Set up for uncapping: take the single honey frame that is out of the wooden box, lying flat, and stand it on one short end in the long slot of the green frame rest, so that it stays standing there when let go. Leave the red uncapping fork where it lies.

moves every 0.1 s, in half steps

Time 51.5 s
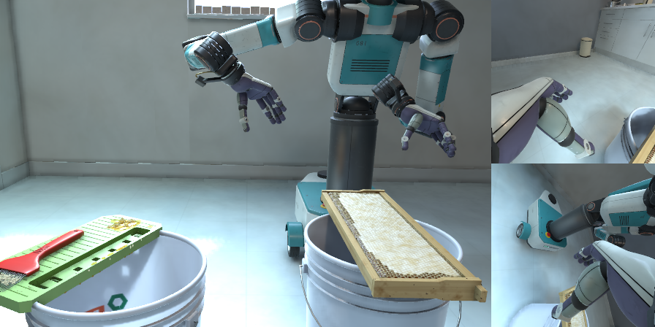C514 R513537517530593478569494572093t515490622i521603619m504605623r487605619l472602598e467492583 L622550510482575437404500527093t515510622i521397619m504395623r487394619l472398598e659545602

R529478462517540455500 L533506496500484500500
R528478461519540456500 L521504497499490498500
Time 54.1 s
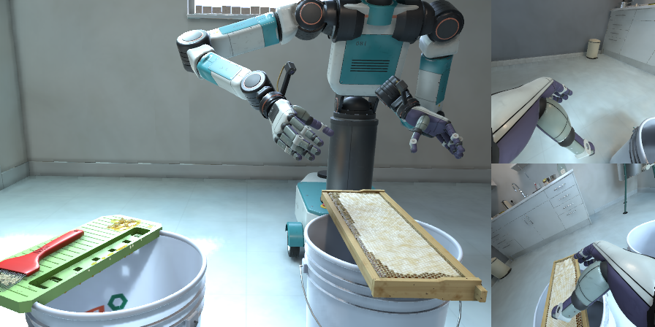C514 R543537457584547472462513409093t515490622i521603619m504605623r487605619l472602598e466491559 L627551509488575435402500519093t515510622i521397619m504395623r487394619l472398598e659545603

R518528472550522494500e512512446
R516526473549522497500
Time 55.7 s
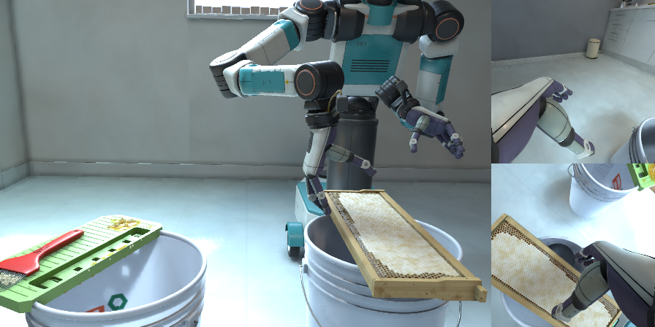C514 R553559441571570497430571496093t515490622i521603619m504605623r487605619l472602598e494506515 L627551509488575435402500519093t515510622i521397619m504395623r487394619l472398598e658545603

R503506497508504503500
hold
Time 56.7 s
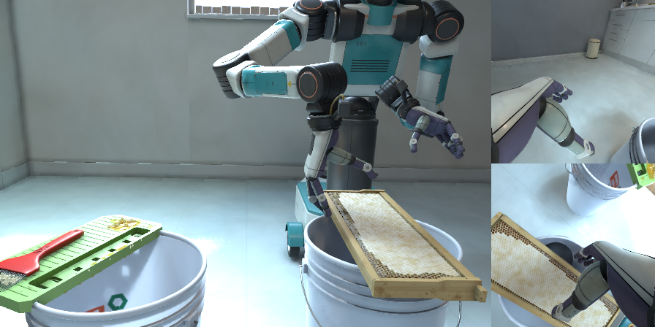C514 R553560441571571499429571501093t515490622i521603619m504605623r487605619l472602598e496506513 L627551509488575435402500519093t515510622i521397619m504395623r487394619l472398598e658545603

hold
hold
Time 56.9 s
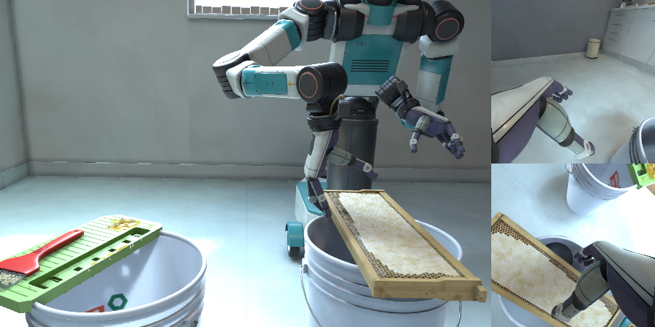C514 R553560441571571499429571501093t515490622i521603619m504605623r487605619l472602598e496506513 L627551509488575435402500519093t515510622i521397619m504395623r487394619l472398598e658545603

R501496502
hold
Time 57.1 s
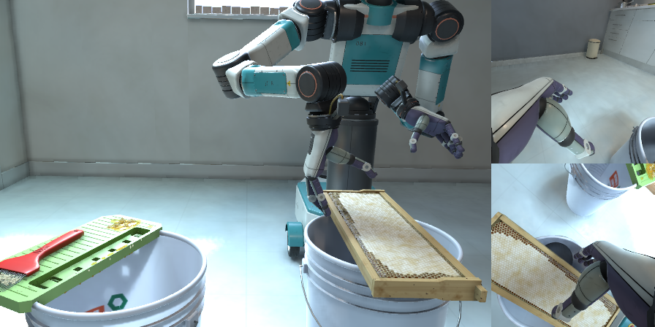C514 R553560441571571499429571501093t515490622i521603619m504605623r487605619l472602598e496506513 L627551510488575435402500519093t515510622i521397619m504395623r487394619l472398598e658545603

R502498499
hold
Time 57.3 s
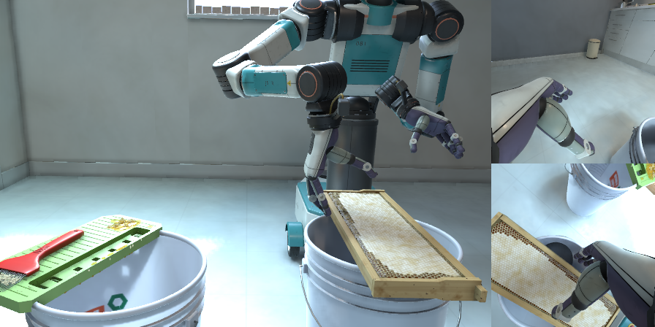C514 R553559441571571499429571501093t515490622i521603619m504605623r487605619l472602598e496506513 L627551509488575435402500519093t515510622i521397619m504395623r487394619l472398598e658545603

R502500499t500501500i500499500m500499500r500499500l500499500
R498518501499500498500t500504500i500496501m500495500r500496500l500497502
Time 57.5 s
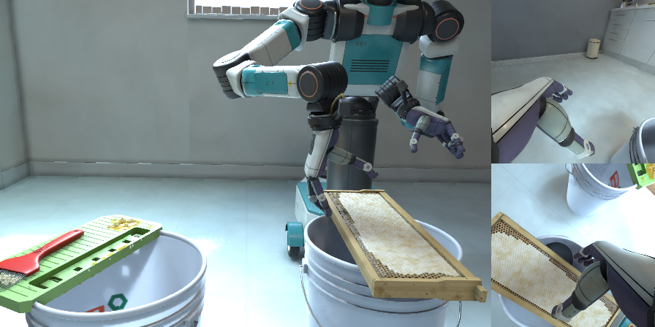C514 R553560440571571499429571500093t515491622i521603619m504604623r487605620l472601599e497506513 L627551509488575435402500519093t515510622i521397619m504395623r487394619l472398598e658545603

R496542502499502494500t500505500r500495500
R496558502500504487500t500505500m500495500r500495500
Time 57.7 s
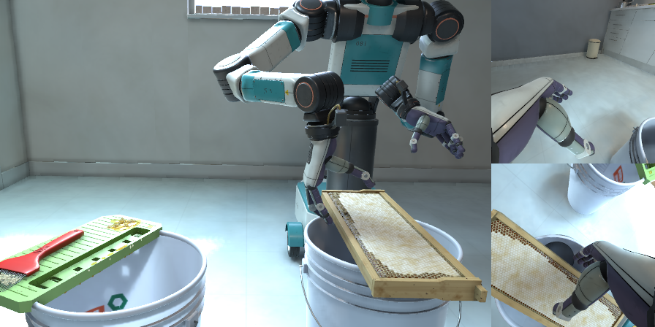C514 R553565441573568499432573501091t515495622i521600620m504601623r488601620l472599600e497508514 L627551509488575435402500519093t515510622i521397619m504395623r487394619l472398598e658545603

R501562502500504485500t500505500m500495500r500496500l500498501
R510558502500504480500t500505500m500495500r500496500l500497502
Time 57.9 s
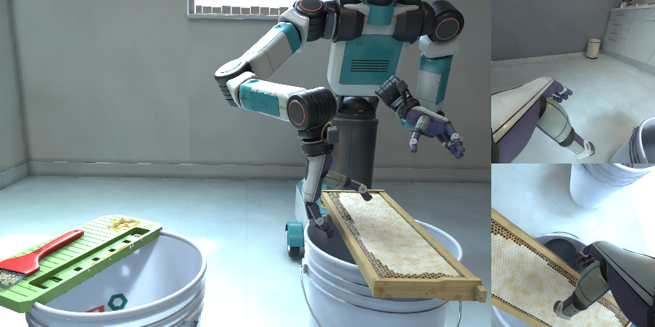C514 R553572441577563498437577502086t515498622i521600620m504597623r488598620l472598601e498511516 L627551509488575435402500519093t515510622i521397619m504395623r487394619l472398598e658545603

R518552501498504477500t500505500i500504499m500495500r500496500
R525544502498506472500t500505500m500495500r500496500l500498501
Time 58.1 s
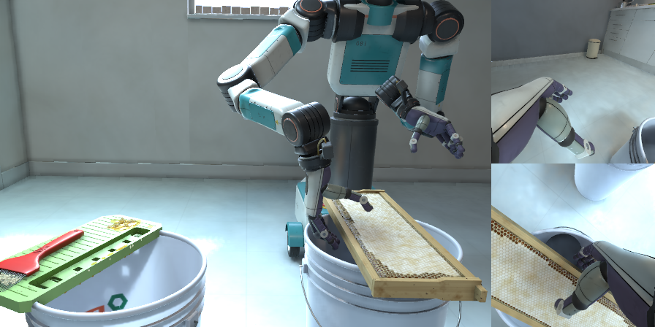C514 R556577441583556496445583502083t515501622i521602619m504594623r488595620l472596602e499515517 L627551509488575435402500519093t515510622i521397619m504395623r487394619l472398598e658545603

R529536502498506468500t500504500m500495500r500496500l500497501
R529524500497508466500t500504500m500495500r500496500l500496502
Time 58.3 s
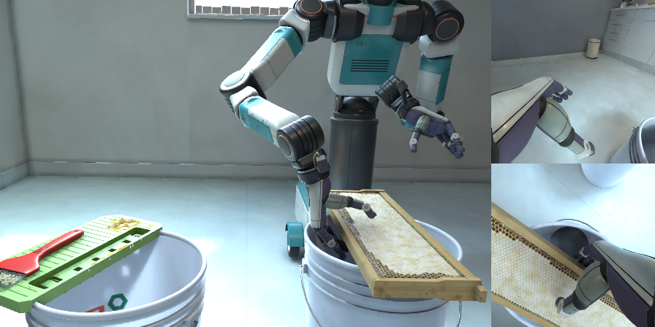C514 R559580441588547494453588503080t515503622i521604619m504592623r488594620l472595602e501518519 L627551509488575435402500519093t515510622i521397619m504395623r487394619l472398598e658545603

R525516502497508464500t500503500m500495500r500496500l500498501e507524519
R521508501496508462500t500503500m500495500r500496500
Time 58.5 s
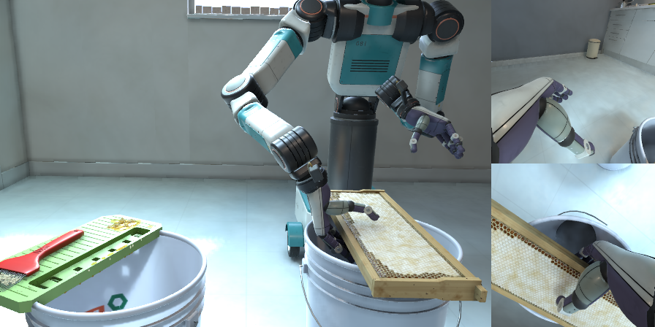C514 R562582441594532490468595503076t515505622i521604619m504588623r488590620l472592603e502521521 L627551509488575435402500519093t515510622i521397619m504395623r487394619l472398598e658545603

R516504501496508462500m500495500r500496500l501497501
R512500501494508463500t500502500m500495500r500496500l501496501
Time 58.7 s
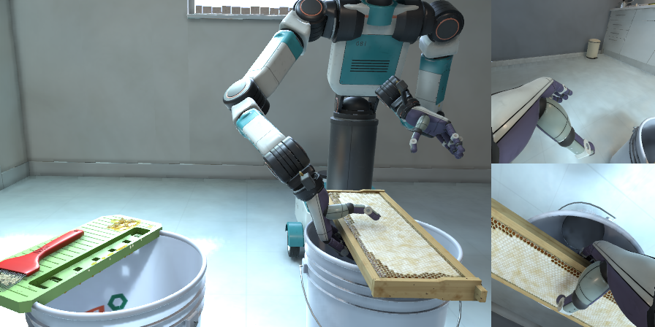C514 R564582440597521488479598503074t515506622i521604619m504586623r488588620l472592603e503524523 L627551509488575435402500519093t515510622i521397619m504395623r487394619l472398598e658545603

R507498501495508465500t500502500m500495500r500496500
R505496502495506469500t500502500m500495500r500496500l500499500
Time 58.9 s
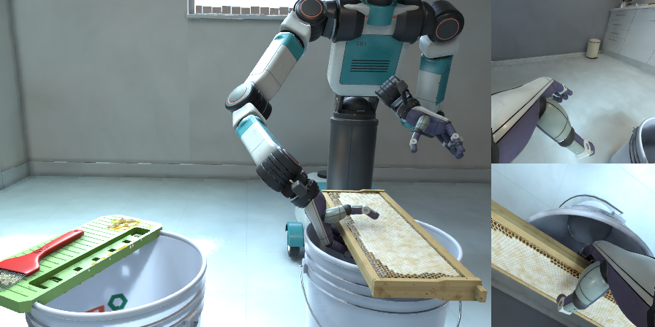C514 R565581440599508485492600501071t515507622i521604619m504583623r488586620l473589604e504527526 L627551509488575435402500519093t515510622i521397619m504395623r487394619l472398598e658545603

R506496504494504474500t500502500m500495500r500496500l500502500
R508498503496504478500t500502500m500495500r500495500l500503499
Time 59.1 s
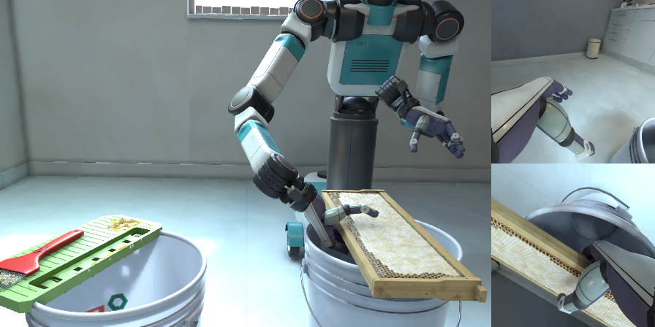C514 R566580441598495483505600499067t515509622i521604619m504579623r488583620l472590604e506529527 L627551510488575435402500519093t515510622i521397619m504395623r487394619l472398598e658545603

R512500501498504481500t500502500m500495500r500495500l500501500
R513500500498504486500t500502500m500495500r500495500l500497501
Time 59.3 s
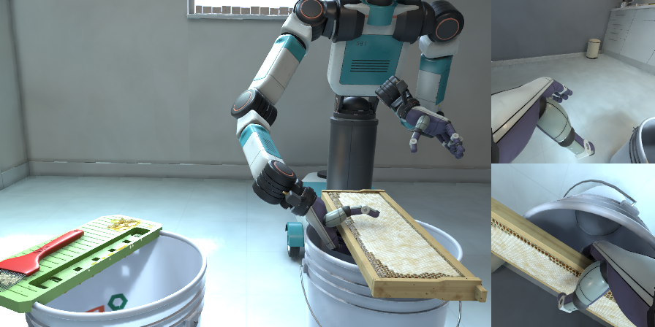C514 R567580441598489481511599498065t515510622i521604619m504575623r488579620l472591604e508531528 L627551509488575435402500519093t515510622i521397619m504395623r487394619l472398598e658545603

R515498500497504488500t500502500m500495500r500495500
R511498499t500502500m500495500r500495500l500497501
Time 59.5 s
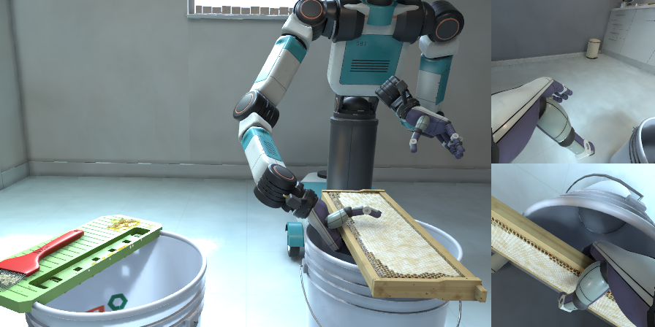C514 R568580441597485480515599496062t515511622i521604619m504572623r488576620l472588605e510532528 L627551509488575435402500519093t515510622i521397619m504395623r487394619l472398598e658545603

Rt500502500m500495500r500495500
R504498500t500502500m500495500r500494500l500498501
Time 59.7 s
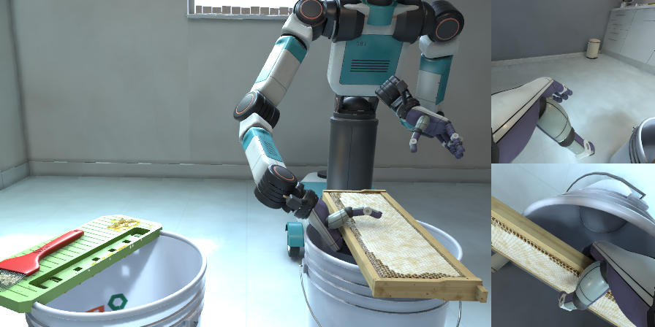C514 R569580440597485480515599496059t515512622i521604619m504570623r488573620l472587605e510532528 L627551509488575435402500519093t515510622i521397619m504395623r487394619l472398598e658545603

R504498500t500502500m500495500r500494500
Rt500503500m500500499r500494500l500497501
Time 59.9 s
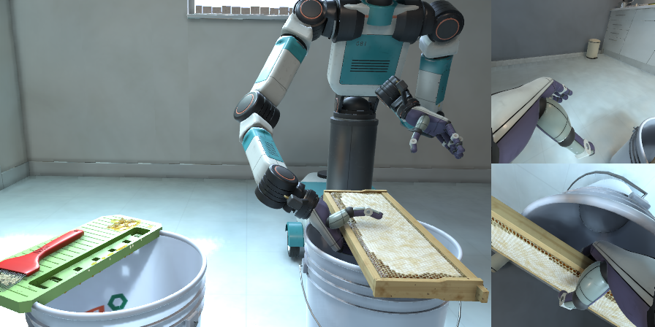C514 R569580440597485480515599496058t515513622i521604619m504569624r488570620l472586605e510532528 L627551509488575435402500519093t515510622i521397619m504395623r487394619l472398598e658545603

Rm500500499r500494500l500496501
Rt500503500r500499500l500496501
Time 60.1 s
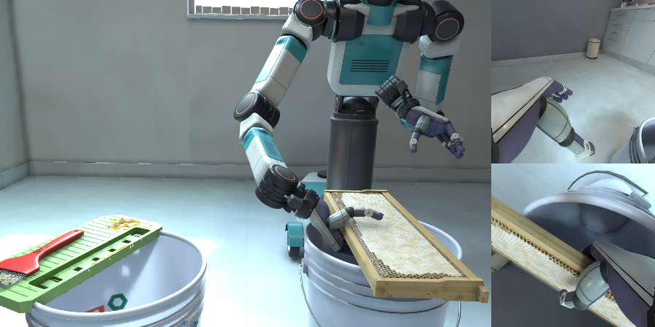C514 R569580440597485480515599496056t515515622i521604619m504570623r488568620l472583606e510532528 L627551509488575435402500519093t515510622i521397619m504395623r487394619l472398598e658545603

Rl500496501
Rt499503500
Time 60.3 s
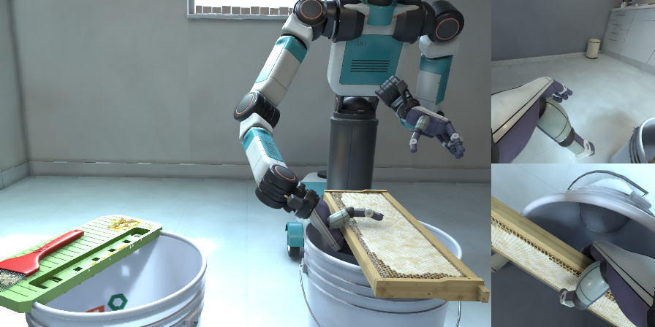C514 R569580440597485480515599496055t516517622i521604619m504570623r488569620l472581607e510532528 L627551509488575435402500519093t515510622i521397619m504395623r487394619l472398598e658545603

Rl500497501
Rt500502500l500495501
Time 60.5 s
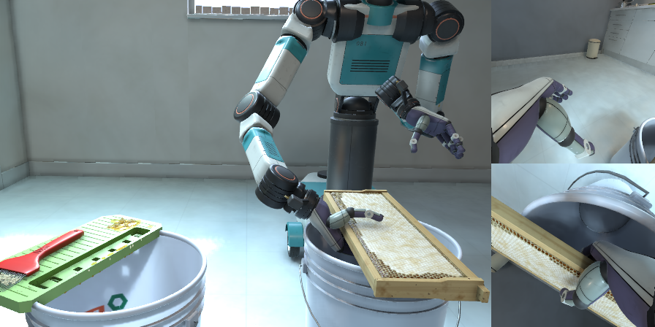C514 R569580440597485480515599496054t515518622i521604619m504569623r488568620l472580607e510532528 L627551509488575435402500519093t515510622i521397619m504395623r487394619l472398598e658545603

Rt500502500l500495501
Rm499500500l500495501
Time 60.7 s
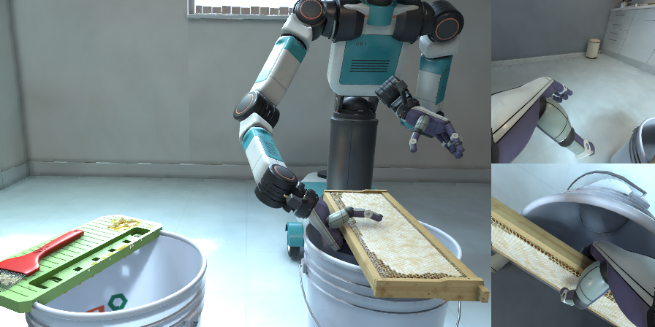C514 R569580441597485480515599496053t515519622i521604619m504570623r488569620l472576608e510532529 L627551509488575435402500519093t515510622i521397619m504395623r487394619l472398598e658545603

Rm499500500l500495500
R502498499t500503500m500499500
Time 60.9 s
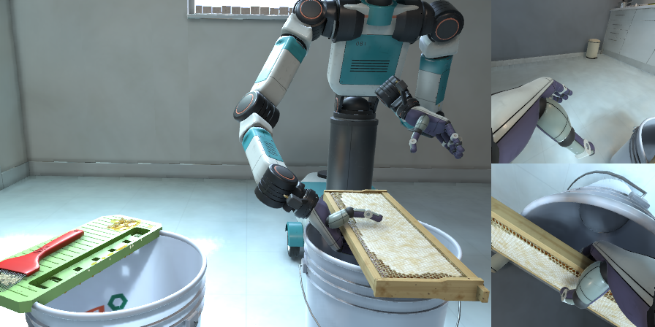C514 R569580441597485480515599496052t515520622i521604619m503570623r488569620l472572608e510532529 L627551509488575435402500519093t515510622i521397619m504395623r487394619l472398598e658545603

Rt500504500m501500500l500496500
Rt500504500l500494500
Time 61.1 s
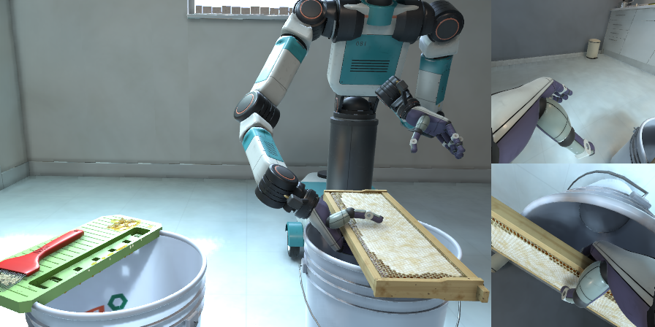C514 R569580440597485480515599497049t515522622i521604619m504570623r488569620l472570608e510532528 L627551509488575435402500519093t515510622i521397619m504395623r487394619l472398598e658545603

Rt500504500l500494500
Rt500504500l501494500
